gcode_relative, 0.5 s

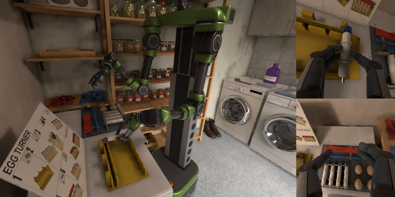R 530 -301 1108, 69 -12 -71, -17 -99 0, 65, tips 0 -42 145, 12 40 147, -12 40 147. L 564 59 914, 62 -37 -69, -28 -93 24, 16, tips 0 17 145, 12 -15 146, -12 -17 147. Base. Camera 879 626 1388, -63 -68 -37, -74 67 2

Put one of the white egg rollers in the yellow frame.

T1 G91 G1 X0.0 Y0.0 Z0.0 A0.0 B0.0 C0.0 S65.3
T2 G91 G1 X-0.1 Y0.3 Z-12.4 A0.0 B-0.4 C0.0 S0.9
